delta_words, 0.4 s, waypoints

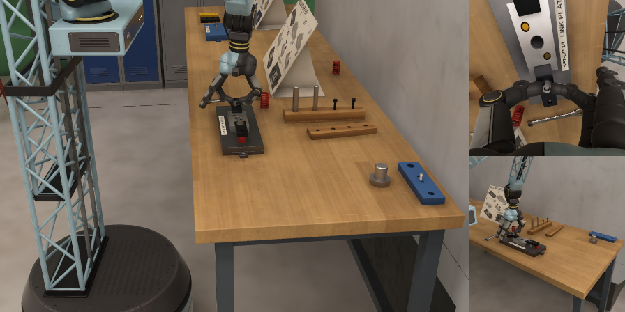R -1 708 1711, -7 100 1, -99 -7 16, 12, tips 0 -19 157, 30 100 175, 0 16 160, -30 98 176. Base. Camera 775, 0 47 89, 100 1 0

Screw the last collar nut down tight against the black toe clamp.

R left 1 up 2 away 1 cw 1 open 2t500499500i500500500m500501500r500500501 B500500500
